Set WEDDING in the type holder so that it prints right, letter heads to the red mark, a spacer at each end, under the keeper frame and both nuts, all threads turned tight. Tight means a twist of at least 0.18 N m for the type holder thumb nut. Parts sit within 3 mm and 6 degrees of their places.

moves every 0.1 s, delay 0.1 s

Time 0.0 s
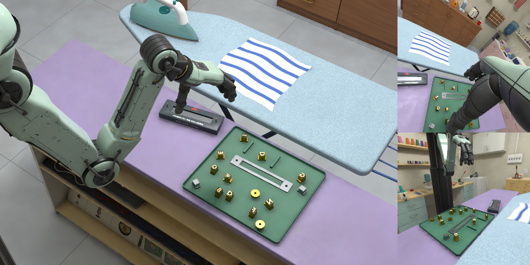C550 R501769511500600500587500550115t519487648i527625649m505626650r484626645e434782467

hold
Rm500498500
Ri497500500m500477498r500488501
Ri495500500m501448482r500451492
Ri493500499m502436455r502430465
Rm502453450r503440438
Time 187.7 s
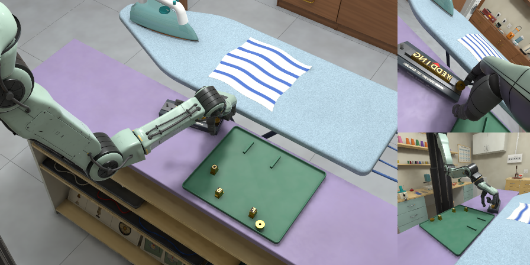C550 R513838549500600501538499592036t520520648i519596650m507553589r487549580e435781470

R493499485
R488500489i501493499
R485501495
R483501501i502495500
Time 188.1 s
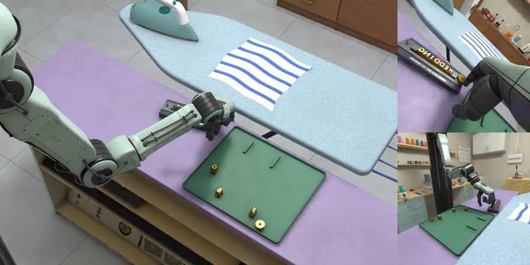C550 R511838544501600501539499592034t520519648i519592649m507553589r487549580e431783467

R482498505
R486491503i501502501
R496487505i500503501
R508489516i499503500
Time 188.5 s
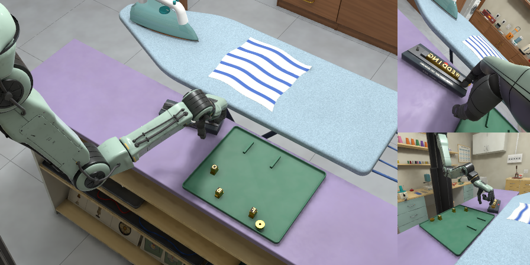C550 R505835546501600501538499592033t520520649i520590650m507553589r487549580e428784466

R513496524i499503500
R508505521
R501510513
R498506505
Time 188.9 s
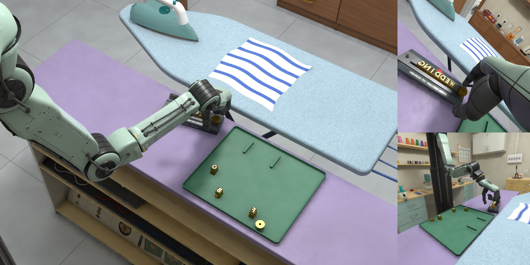C550 R509836554500600500538500593034t520520649i520593650m507553589r487549580e433781472

hold
hold
hold
R501504498
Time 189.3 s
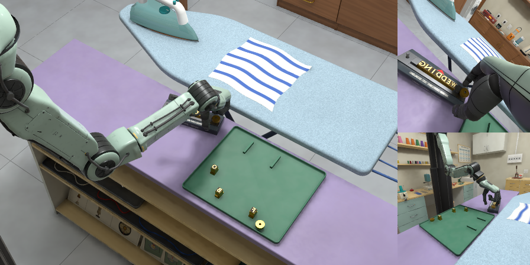C550 R509836554500600501538499592034t520520649i520593650m507553589r487549580e433781472

R502507496
R507505495
R512502494
R512500490i500498500
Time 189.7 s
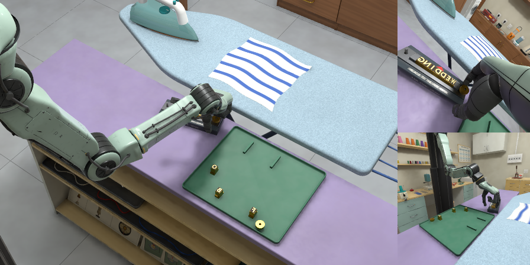C550 R511838552500600501538499593035t520520649i520595650m507553589r487549580e435780471

R508500486499500500500i500496500
R501500485i500496500
R495500485i500495500
R489500489i501495500
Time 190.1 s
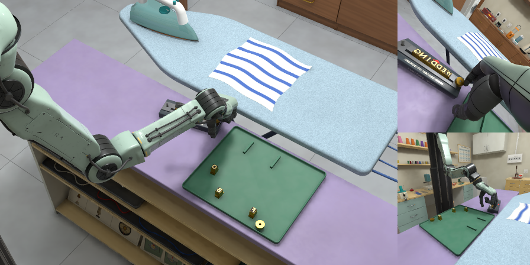C550 R513838546500600500538500592036t520519648i518596650m507553589r487549580e434781469

R485500494i501494500
R483501500
R482500506i502496500
R485494505i501501500
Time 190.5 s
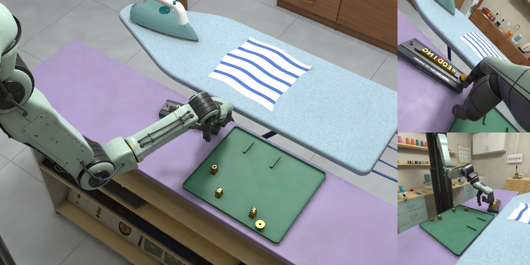C550 R507838544500600500539500592032t520519648i520587650m507553589r487549580e429783466

R493487503i500503500
R505488512i500503500
R513493523i499503500
R510502523
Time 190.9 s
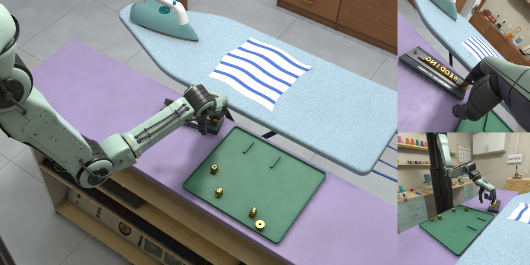C550 R508834550500600500538500593033t520520649i520591650m507553589r487549580e432782470

R503509515
R499507507
hold
hold
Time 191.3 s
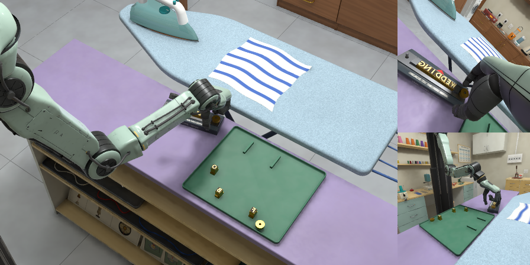C550 R509836554500600500538500593034t520520649i520592650m507553589r487549580e434781472

hold
R500505497
R501508495
R506506495
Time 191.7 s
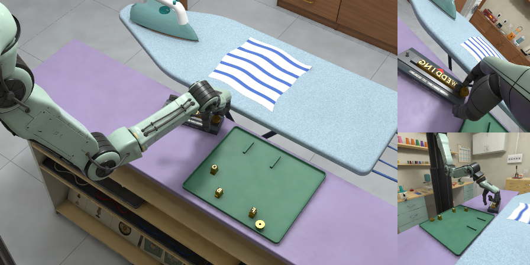C550 R509838553500600500538500593035t520520649i520594650m507553589r487549580e433781471

R511502495500501500500
R512500492
R509500489i500496500
R504500487
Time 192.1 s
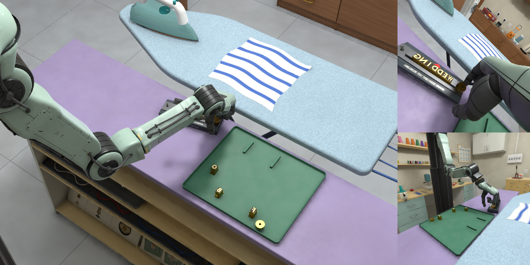C550 R513838550500600500539500592035t520520648i519595650m507553589r487549580e435780471

R498499487
R494500488i501495500
R492499489
R494493491
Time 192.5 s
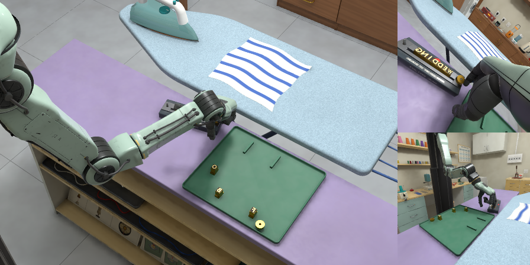C550 R512838545500600500539500592035t520519648i519594650m507553589r487549580e433782468

R496487497i502495499
R495487514i500499500
R492493529i500502500
R494502527i499503500
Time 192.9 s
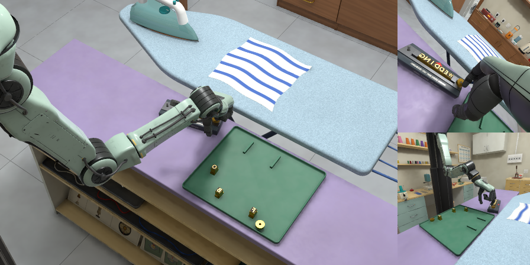C550 R509834550500600500539500592033t520519648i520591650m507553589r487549580e433782470

R497510516
R499508506
R500502501501500500500
hold
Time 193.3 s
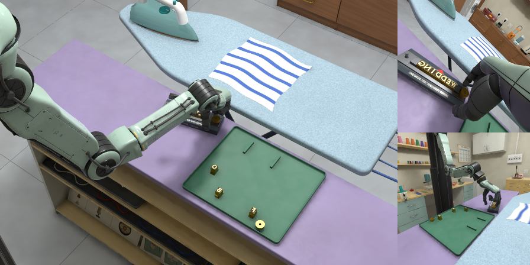C550 R509836554500600500539500592034t520520648i520593650m507553589r487549580e433781472

hold
R500504498
R501507495
R506505495
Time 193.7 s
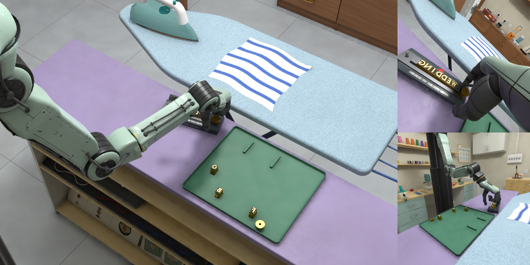C550 R509838553500600500539500592035t520520648i520594650m507553589r487549580e433781471

R512501495
R513500491
R509501487500500500500i500497500
R502500485i500496500
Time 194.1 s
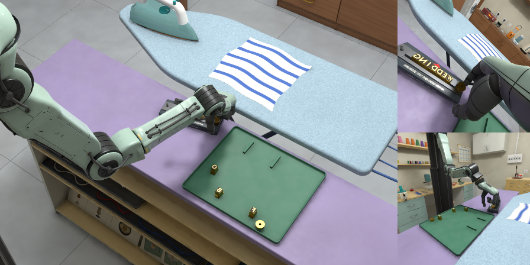C550 R513839550500600500538500592036t520520648i519595650m507553589r487549580e435780471

R496499486
R491500488i501495500
R487500492i501494500
R484501498
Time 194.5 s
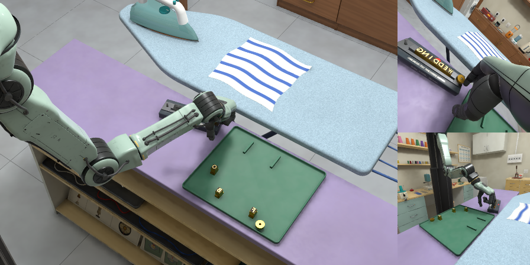C550 R511838544500600500539499592035t520519648i518594650m507553589r487549580e432782467

R482500503i502495500
R484494503
R492487501i501502501
R501487505500500500500i500503500
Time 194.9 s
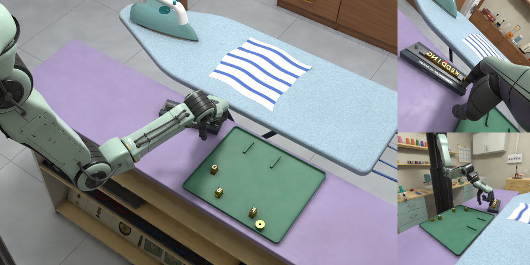C550 R506835545500600500539500592032t520519648i521589650m507553589r487549580e428784466

R508491512500501500500i499503500
R511495517500502501500i499503500
R511497520500503500500
R510497521500503500500
